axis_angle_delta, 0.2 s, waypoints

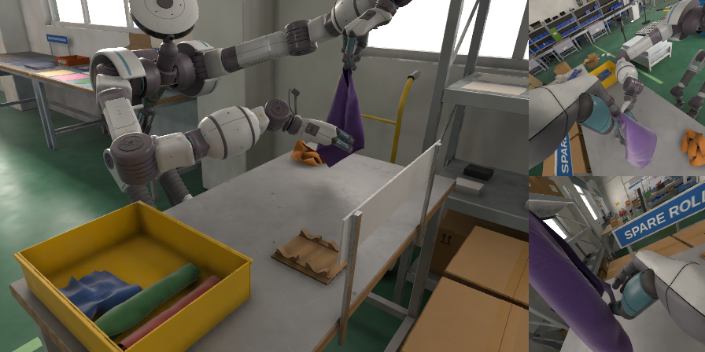R 841 145 1034, 24 83 -51, 96 -28 -1, 28, tips 22 33 153, 30 82 154, 6 82 155. L 829 169 1283, -17 5 -98, 26 97 0, 0, tips 19 -50 153, 29 -64 155, 6 -57 152. Base. Camera 1386 -961 1465, -56 71 -42, 78 62 1

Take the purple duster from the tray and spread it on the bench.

right position: 0.0 0.2 0.0; rotation: 0.02 0.02 -1.00 0.7; gripper: 2.9; thumb: 0.0 0.0 0.0; middle: 0.0 0.1 0.0
left position: 0.0 0.0 0.0; thumb: 0.6 -3.0 -1.3; index: -0.1 2.3 -1.0; middle: 0.1 0.6 -0.3
base: 0.0 0.0 0.0
